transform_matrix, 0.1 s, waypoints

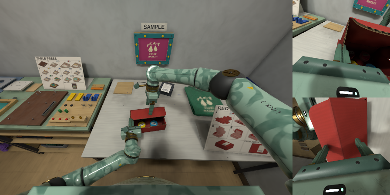R 478 -18 999, -26 11 -96, 96 15 -25, 85. L 443 96 915, 97 13 -21, 13 -99 -1, 2. Base. Head 0 47. Camera 116 0 1474, 68 0 -73, 0 -100 0
right matrix: -0.113 0.958 -0.264 0.478 0.983 0.146 0.108 -0.018 0.142 -0.247 -0.959 0.999; gripper: 0.085
left matrix: 0.206 0.132 0.970 0.443 0.017 -0.991 0.132 0.096 0.978 -0.011 -0.207 0.915; gripper: 0.002
base: 0.000 0.000 0.000
head: -0.002 0.816

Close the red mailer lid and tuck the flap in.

right matrix: -0.119 0.961 -0.252 0.475 0.983 0.149 0.105 -0.018 0.138 -0.235 -0.962 0.980; gripper: 0.072
left matrix: 0.202 0.125 0.971 0.443 0.008 -0.992 0.126 0.097 0.979 -0.018 -0.202 0.915; gripper: 0.000
base: 0.000 0.000 0.001
head: -0.015 0.808
